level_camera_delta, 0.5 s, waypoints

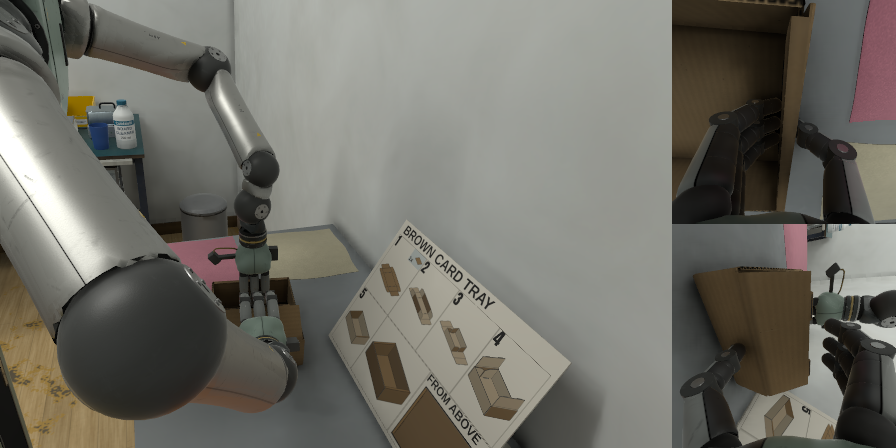R -101 568 681, -20 40 89, -9 -91 40, 91, tips 0 -55 145, 23 53 147, 0 53 147, -23 54 147. L -140 651 884, 1 100 -1, -21 1 98, 6, tips 0 13 143, 23 -12 144, 0 -11 145, -23 -11 145. Base. Camera 670, 3 45 89, 100 -8 0

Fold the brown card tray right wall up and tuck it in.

R499500506500500500499t500501501i500500500m500500500r500500500 L500507500501500500494t500496498i500499501m500500500r500500500
